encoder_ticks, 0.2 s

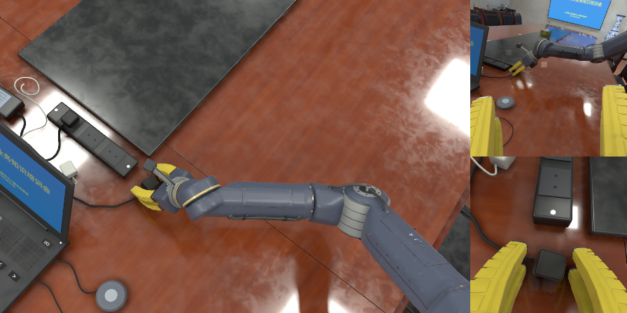R joints 24 42 -28 90 41 -74 -115, 681 -473 22, 61 -20 -76, -31 -95 0, 52. L joints 38 42 -43 104 -71 63 -68, 530 74 269, -4 -99 -13, -95 -1 30, 110. Camera 496 -95 1206, 1 -41 -91, -94 -32 13
2320,2526,1725,3067,2511,1208,743,52,2475,2525,1554,3229,1239,2761,1280,110

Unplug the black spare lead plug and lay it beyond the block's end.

2320,2526,1724,3067,2511,1207,742,56,2475,2525,1554,3229,1239,2761,1280,110
